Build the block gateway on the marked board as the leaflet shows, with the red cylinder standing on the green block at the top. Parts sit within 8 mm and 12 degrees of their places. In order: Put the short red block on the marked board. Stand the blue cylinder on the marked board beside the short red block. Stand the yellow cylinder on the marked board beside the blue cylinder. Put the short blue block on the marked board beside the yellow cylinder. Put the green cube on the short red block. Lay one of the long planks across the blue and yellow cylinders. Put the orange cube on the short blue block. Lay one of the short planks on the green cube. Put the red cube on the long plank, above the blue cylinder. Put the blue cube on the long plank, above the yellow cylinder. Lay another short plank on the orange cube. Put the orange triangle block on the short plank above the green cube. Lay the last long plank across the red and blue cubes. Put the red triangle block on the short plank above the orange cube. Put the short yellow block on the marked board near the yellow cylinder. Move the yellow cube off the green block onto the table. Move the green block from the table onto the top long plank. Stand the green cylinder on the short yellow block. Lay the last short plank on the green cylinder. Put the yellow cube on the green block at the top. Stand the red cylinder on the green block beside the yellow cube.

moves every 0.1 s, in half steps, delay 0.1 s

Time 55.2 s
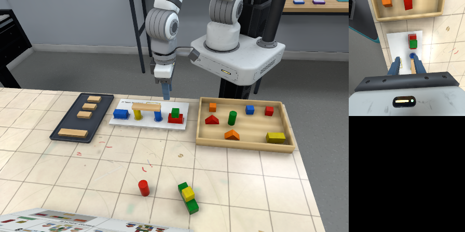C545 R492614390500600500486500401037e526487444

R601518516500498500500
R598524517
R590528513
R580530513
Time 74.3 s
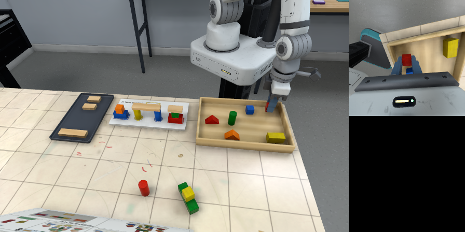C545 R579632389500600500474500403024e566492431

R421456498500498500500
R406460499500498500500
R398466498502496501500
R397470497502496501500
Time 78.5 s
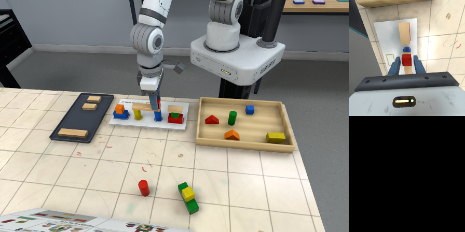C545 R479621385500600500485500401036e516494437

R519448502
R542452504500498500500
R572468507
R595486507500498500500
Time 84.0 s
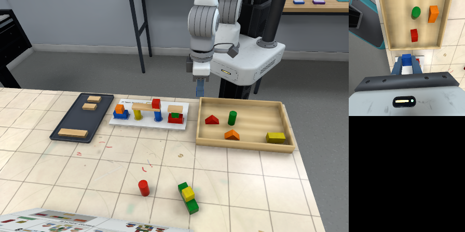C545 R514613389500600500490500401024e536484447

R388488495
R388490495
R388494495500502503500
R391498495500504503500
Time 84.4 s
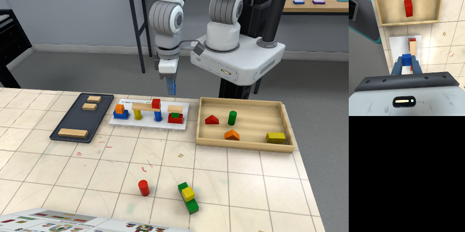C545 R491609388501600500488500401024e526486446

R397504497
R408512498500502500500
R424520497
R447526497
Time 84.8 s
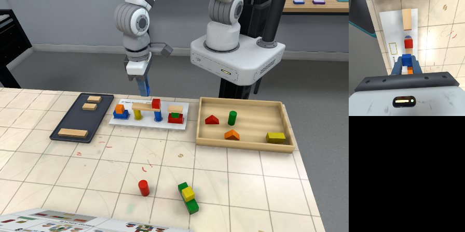C545 R469610388501600500486500401024e515491443

R468528499
R486522499
R494512501
hold
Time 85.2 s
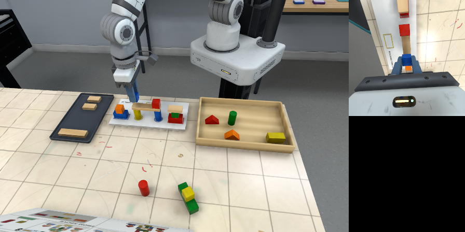C545 R461616387500600500486500401024e509496440

hold
hold
R500510500
R500520500
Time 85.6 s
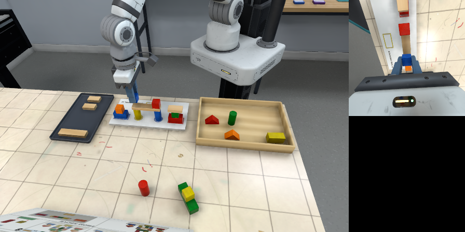C545 R461616387500600500486500401024e509496439

R500524500
R501520498
R500512500
R500506500
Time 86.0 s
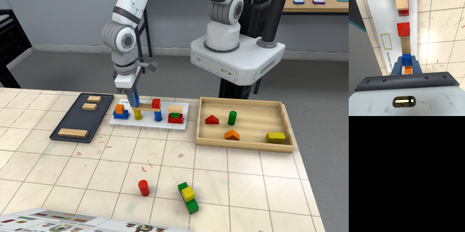C545 R461621387500600500486500401024e507498438

hold
hold
R502500501500502500512
hold
R500500500500500500500
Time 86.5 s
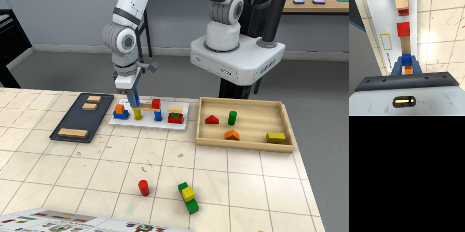C545 R461621387500600500486500401024e507498437

hold
hold
R500500500
R500490500
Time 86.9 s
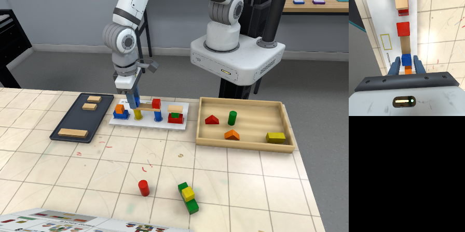C545 R461621387500600500486500401036e507498437

R500472500
R492454504
R478444509
R451454518
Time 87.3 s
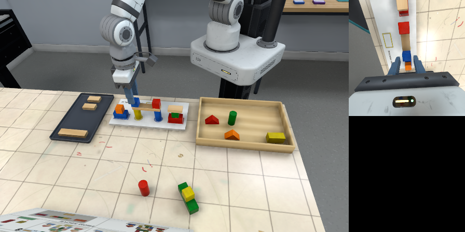C545 R460615388500600500486500401036e508496439

R422480526
R401508535
R394526537
R397534537
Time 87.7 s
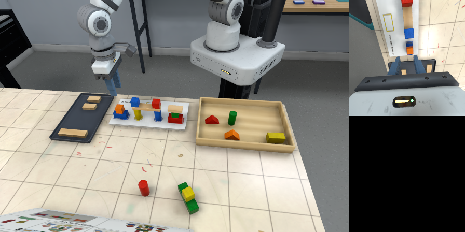C545 R443612393500600500486500401036e503498443

R401540535
R405546533
R410550532
R424550527
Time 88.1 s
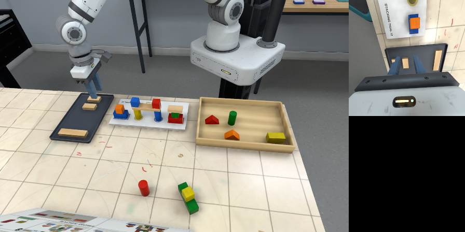C545 R422620401501600500486500401036e488508443

R439550521
R459544514
R476540509
R488528503
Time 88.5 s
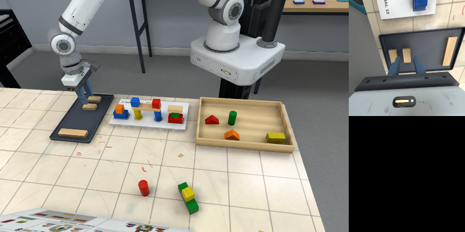C545 R411630405500600500486500401036e478518443

hold
hold
hold
hold
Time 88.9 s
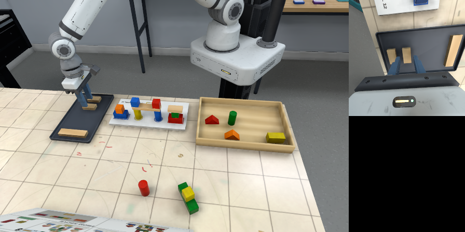C545 R410633405500600500486500401036e476521443

R499512502
R499524502
R499528502
R500524500
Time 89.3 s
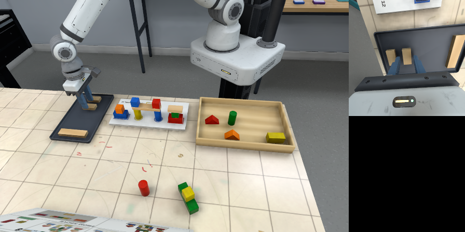C545 R409636405500600500486500401036e475522442

R500518500
R500512500
R500506500
hold
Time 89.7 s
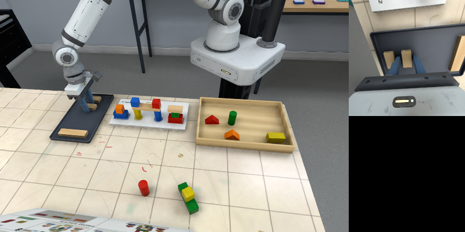C545 R409640405500600500486500401036e474524442

hold
hold
R500500500500500500464
hold
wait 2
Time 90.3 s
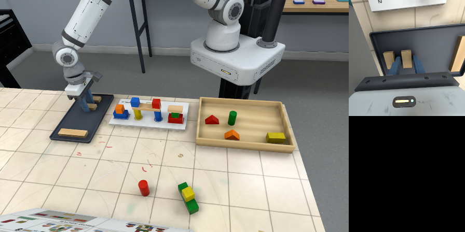C545 R409640405500600500486500401030e474524441

hold
hold
R500490500
R500472500
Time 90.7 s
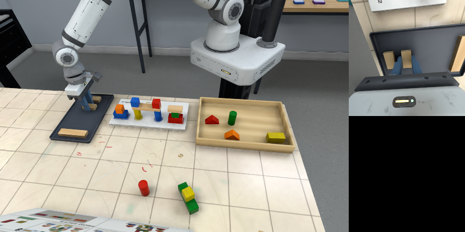C545 R409640405500600500486500401024e474524441

R507454498
R515440494
R534434485
R555434477
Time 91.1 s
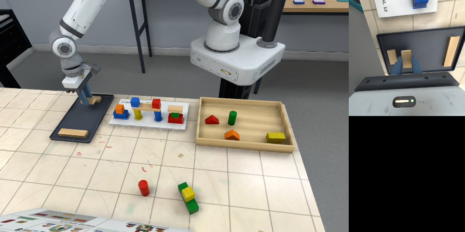C545 R411630404500600500486500401024e477519443

R575440467
R585450464
R586462463
R586474463
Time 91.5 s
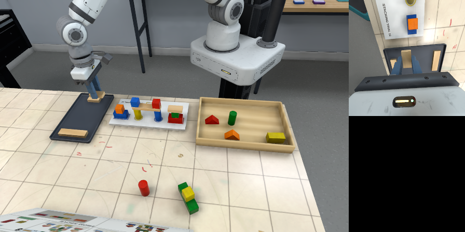C545 R427618397499600500486500401024e489508442

R577488465
R565502471
R547516481
R527524488
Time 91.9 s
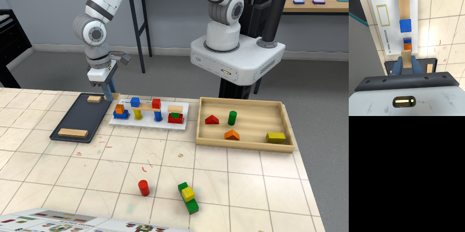C545 R442617391500600500486500401024e498502440

R514522495
hold
R500502500
hold
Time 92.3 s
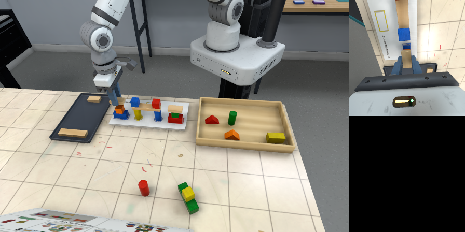C545 R445620390500600500486500401024e499502438

hold
R500510500
R500520500
R500524500
R500520500
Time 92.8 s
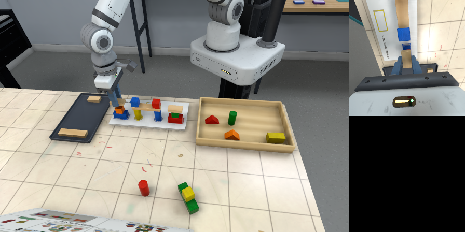C545 R445622390500600500486500401024e498503437

R500512500
R500506500
hold
hold
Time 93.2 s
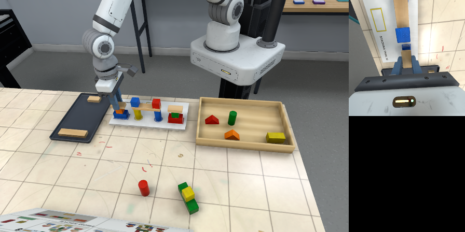C545 R445626390500600500486500401024e497505436

R502500501500500500510
R502500501500500500509
hold
R500500500
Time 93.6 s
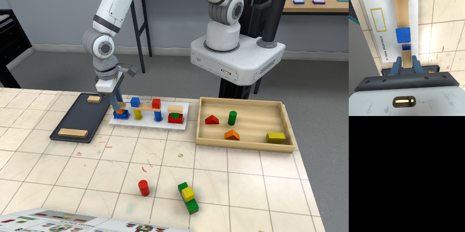C545 R445626390500600500486500401034e497505436

R500498500
R500482500
R503464500
R515446497
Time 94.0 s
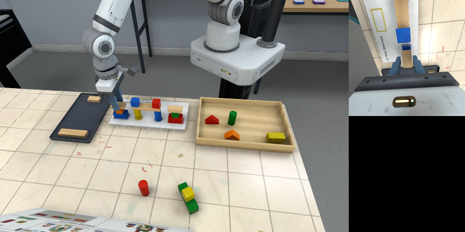C545 R445625390500600500486500401033e497504437

R532442491
R561450483
R587464475
R602478472
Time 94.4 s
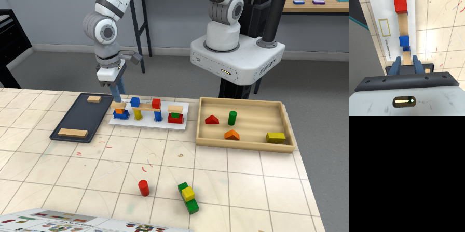C545 R451614388500600500486500401033e505498440

R606490470
R607498471
R607502471
R607506471
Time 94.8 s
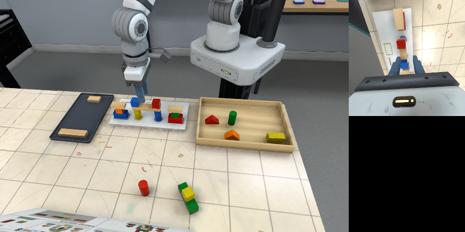C545 R473611382500600500486500401033e517492440

R606510470
R606512470
R606514470
R605516472
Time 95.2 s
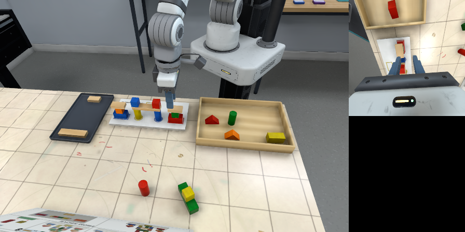C545 R496613376500600500486500401033e526490437

R605520472
R605524472
R603526470
R596528473
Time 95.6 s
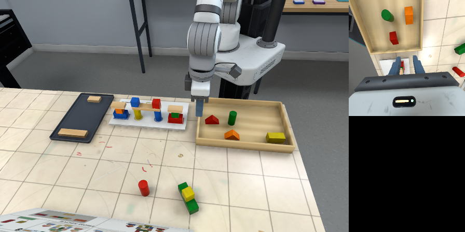C545 R518617370500600500486500401033e535491433

R588532474
R574532479
R559532482
R540530490
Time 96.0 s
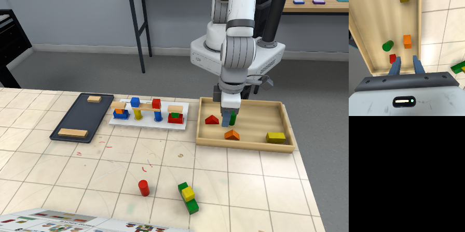C545 R537623364500600500485500401033e543494426

R524528495
R510518497
R503506500
hold
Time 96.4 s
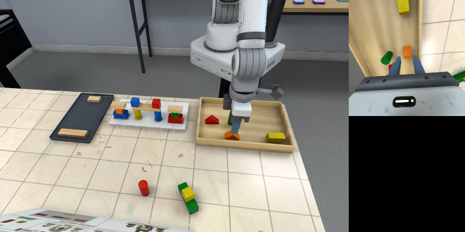C545 R543629363500600500486500401033e545497422

R500498500
R500502500
R498518499
R498534499
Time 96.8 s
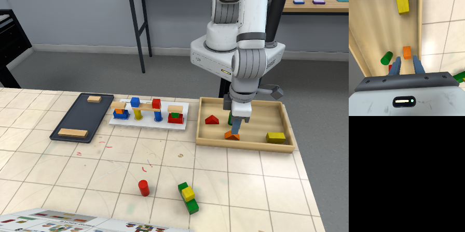C545 R543629363500600500485500401033e545497421

R500540497
R500536500
R502526501
R500518500
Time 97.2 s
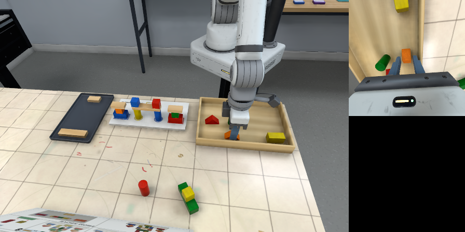C545 R543636362500600500485500401033e545501417

R500508500
hold
hold
R500500500
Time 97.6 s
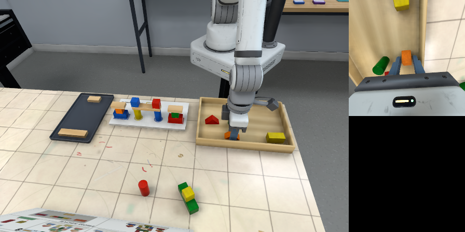C545 R543639363500600500485500401033e545503415

R500500500500500500467
hold
hold
hold
R500498500
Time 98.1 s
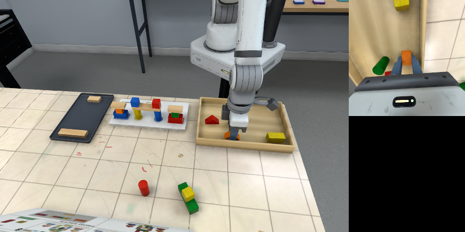C545 R543639363500600500485500401024e545503415

R500482500
R499464502
R488450506
R470442513
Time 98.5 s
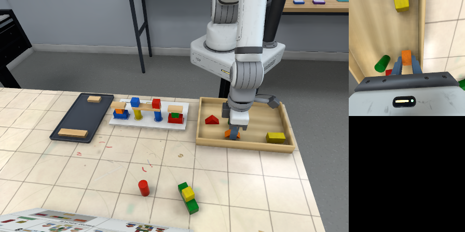C545 R542635363500600500485500401024e545501417

R449440521
R431442531
R418448535
R411454538502500501500
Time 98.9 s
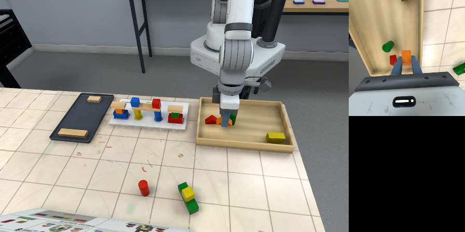C545 R533623367501600500485500401024e541494427

R410462539
R408468538
R411476538
R417486537
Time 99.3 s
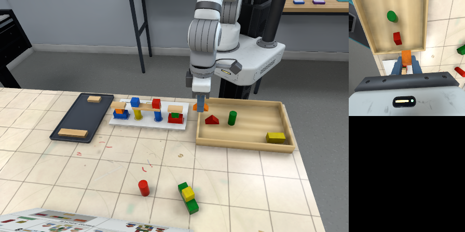C545 R514615375501600500486500401024e534489437

R429498531
R443510525
R462520517
R478524509
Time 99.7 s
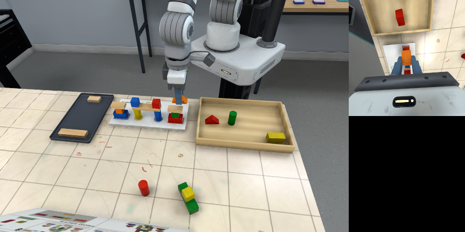C545 R498614381500600500486500401024e528489440

R490516503
hold
hold
hold
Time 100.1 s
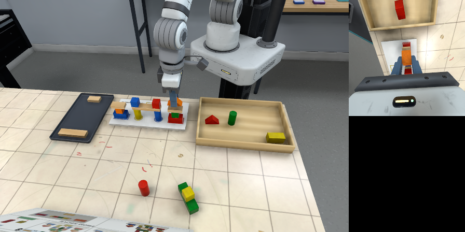C545 R495617382500600500486500401024e525490438

R500510500
R502520501
R500522500
R500518500
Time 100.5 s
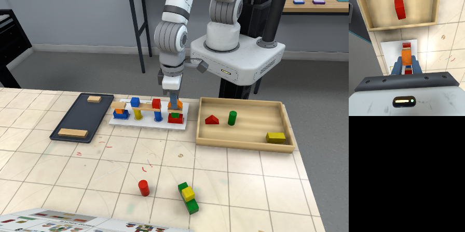C545 R496620382500600500485500401024e525491437

R500512500
hold
R500502500
hold
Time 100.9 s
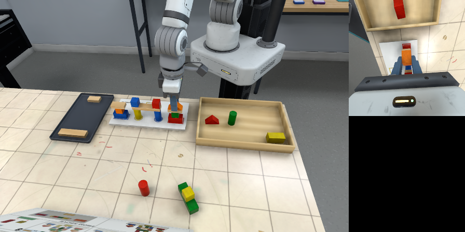C545 R495622382500600500485500401024e524492436

hold
R500500500500500500510
R500500500500500500507
hold
hold
